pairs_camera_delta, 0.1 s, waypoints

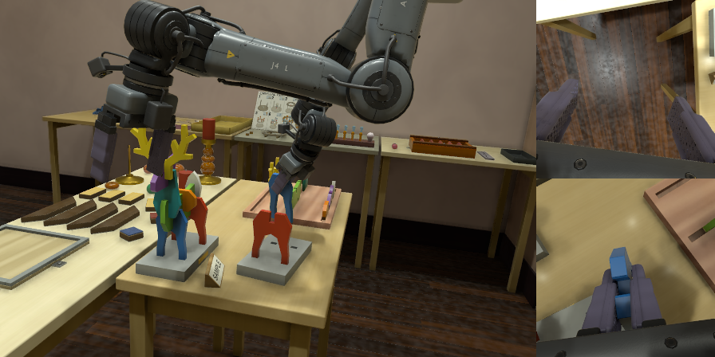R 31 22 1168, -41 65 64, 63 -31 71, 15. L -210 -15 669, -28 92 29, 53 -10 84, 94. Base. Camera 452, 6 -97 -25

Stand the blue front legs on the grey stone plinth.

R: position x=+7 y=+6 z=-25 rotation rx=+0.8 ry=-5.2 rz=-1.8 grip=-15 | L: position x=+0 y=+0 z=+1 rotation rx=+0.1 ry=-0.7 rz=-0.4 | base forward=+0 left=+0 turn_left=+0.0
